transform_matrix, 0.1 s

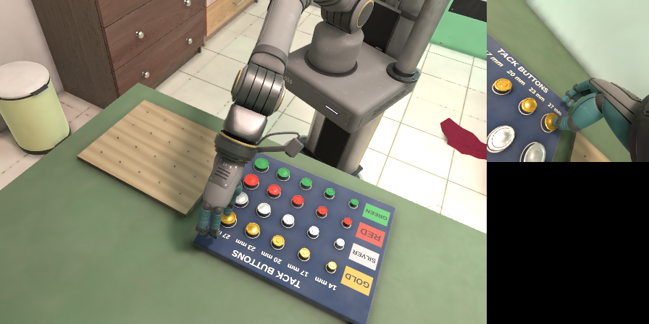R 653 234 42, 4 1 -100, 95 31 4, 33, tips 13 16 105, 20 62 106, 5 62 106. Base. Camera 863 470 553, -48 -45 -75, -74 66 7
matrix: -0.310 0.950 0.036 0.653 0.951 0.309 0.013 0.234 0.002 0.038 -0.999 0.042; gripper: 0.033; thumb: 0.013 0.016 0.105; index: 0.020 0.062 0.106; middle: 0.005 0.062 0.106
base: 0.000 0.000 0.000

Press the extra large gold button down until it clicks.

matrix: -0.310 0.950 0.038 0.655 0.951 0.310 0.013 0.234 0.001 0.040 -0.999 0.032; gripper: 0.032
